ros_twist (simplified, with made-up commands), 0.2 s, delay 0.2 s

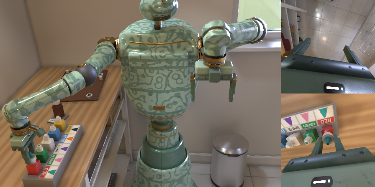R 586 -463 1000, 1 0 -100, 100 0 1, 34. L 534 208 1240, 0 0 -100, 0 100 0, 110. Base. Camera 1401 110 1746, -86 -14 -49, -12 99 -6

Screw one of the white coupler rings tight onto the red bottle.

right_twist: {linear: {x: -0.003, y: 0.000, z: -0.001}, angular: {x: 0.02, y: 0.00, z: -2.03}}
right_gripper: {position: 0.030}
left_twist: {linear: {x: 0.000, y: 0.000, z: 0.000}, angular: {x: 0.00, y: 0.00, z: 0.00}}
left_gripper: {position: 0.110}
cmd_vel: {linear: {x: 0.000, y: 0.000}, angular: {z: 0.00}}
